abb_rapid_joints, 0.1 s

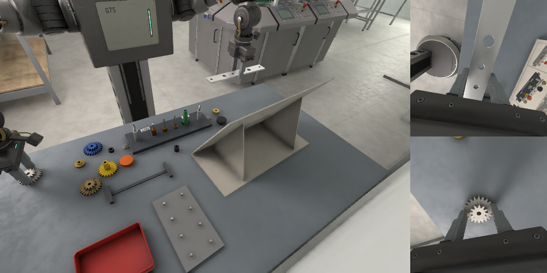R joints 114 59 -129 106 -69 7 -128, 467 -458 873, 0 0 -100, 99 -14 0, 48. L joints 130 47 -121 127 -74 20 74, 427 327 998, 0 0 -100, 100 0 0, 39. Torso joints 679. Base. Camera 1010 -214 1401, -57 40 -71, 52 85 6
T_ROB_R: MoveAbsJ [114.2,59.0,-129.1,105.8,-69.4,6.8,-128.0], vmax, fine, tool0;
T_ROB_R: g_MoveTo 47.8;
T_ROB_L: MoveAbsJ [129.7,47.5,-121.5,126.5,-74.1,20.1,74.5], vmax, fine, tool0;
T_ROB_L: g_MoveTo 39.3;
Set_torso [679.1];
Set_base [0.0,0.0,0.0];

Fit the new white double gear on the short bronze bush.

T_ROB_R: MoveAbsJ [114.1,58.9,-129.1,105.7,-69.3,6.8,-128.0], vmax, fine, tool0;
T_ROB_R: g_MoveTo 24.9;
T_ROB_L: g_MoveTo 28.9;
Set_base [0.2,0.0,0.0];
